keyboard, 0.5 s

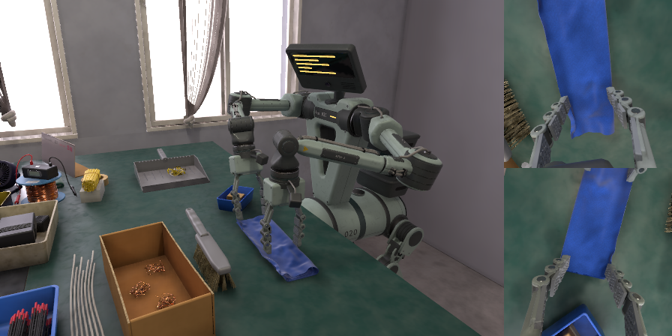R 1 446 929, 13 95 -29, -91 0 -41, 66. L 74 446 759, 0 100 0, 91 -1 41, 68. Camera 1244, 0 32 95, 100 0 0

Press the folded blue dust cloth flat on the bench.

R> d28 r19 s42 k9 l4 x23 L> d17 r21 s48 x38
